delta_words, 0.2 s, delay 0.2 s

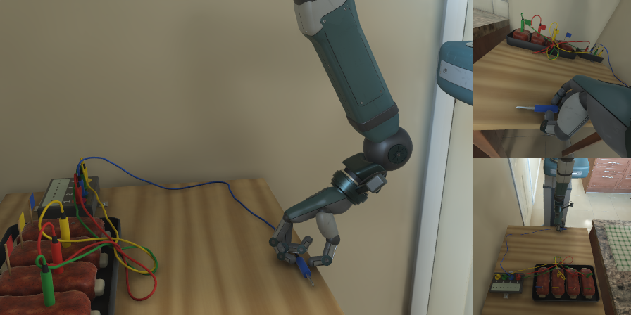R 103 443 754, -12 92 -38, -95 0 30, 9, tips 18 30 106, 18 64 108, 6 43 75. Base. Camera 444, 0 32 95, 100 0 0

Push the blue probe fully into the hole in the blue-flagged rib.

R right 0 tipaway 0 close 5t500503500i500496500m500500499 B500500500
